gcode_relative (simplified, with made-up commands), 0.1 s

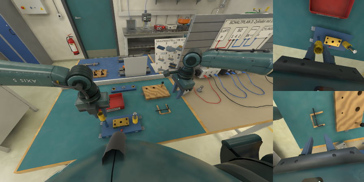R 413 -291 151, 0 0 -100, 100 0 0, 38. L 353 108 149, 1 0 -100, 1 -100 0, 28. Base. Head -10 45. Camera 109 -14 521, 70 -12 -71, -17 -99 0

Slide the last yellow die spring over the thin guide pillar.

T2 G91 G1 X-0.1 Y0.0 Z-6.9 A0.0 B0.0 C0.0 S0.0
